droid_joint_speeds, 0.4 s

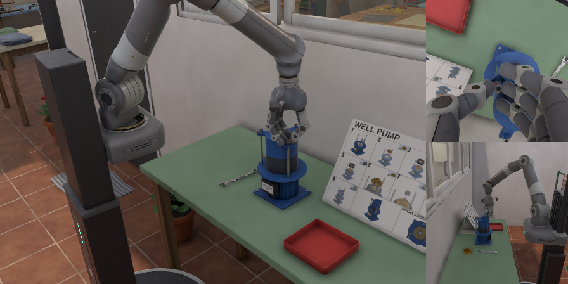R joints 59 29 30 107 -34 58 -151, 485 -298 264, -1 0 -100, -43 90 0, 9, tips 0 -15 176, 30 12 176, 0 17 179, -30 10 176. Torso joints 838. Camera -330 -1245 891, 44 78 -45, 85 -53 -8

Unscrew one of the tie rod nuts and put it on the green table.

[0.03, -0.02, 0.03, -0.01, -0.01, 0.04, -0.18, 1.00, 0.000, 0.000, 0.000, 0.000, 0.000, 0.000, 0.000, 0.000, 0.000, 0.000, 0.000, 0.000, 0.000]
